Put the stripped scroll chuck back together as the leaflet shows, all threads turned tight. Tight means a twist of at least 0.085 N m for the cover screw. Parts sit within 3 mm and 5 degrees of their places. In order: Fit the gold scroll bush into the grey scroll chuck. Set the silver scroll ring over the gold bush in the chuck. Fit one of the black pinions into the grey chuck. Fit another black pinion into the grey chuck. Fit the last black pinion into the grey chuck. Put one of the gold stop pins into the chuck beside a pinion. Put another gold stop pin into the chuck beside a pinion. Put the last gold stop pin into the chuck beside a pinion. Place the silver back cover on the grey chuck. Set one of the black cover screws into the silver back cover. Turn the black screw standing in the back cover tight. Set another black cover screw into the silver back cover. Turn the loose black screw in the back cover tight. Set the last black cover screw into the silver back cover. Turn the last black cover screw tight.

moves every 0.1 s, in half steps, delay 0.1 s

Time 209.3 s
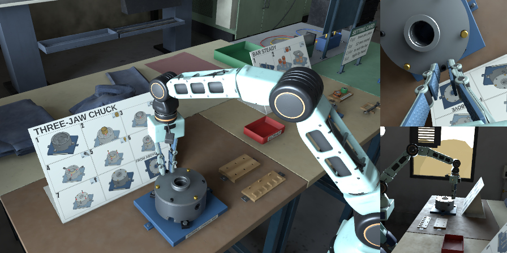C533 R489669450500600500422500437018e562578406

R498500500500384502500
R500500500500384500500e507498514
R500500500500384500500
R500500500500384500500
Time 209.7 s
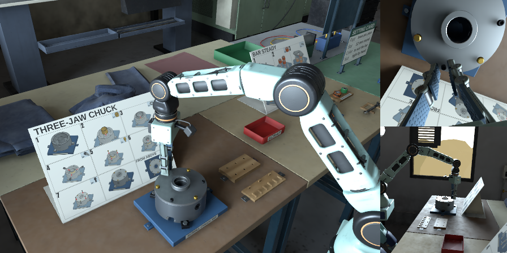C533 R489669450500600500487500401018e563578409

R500500500500382502500
R500500500500384502500
R500500500500384502500
R500500500500384500500
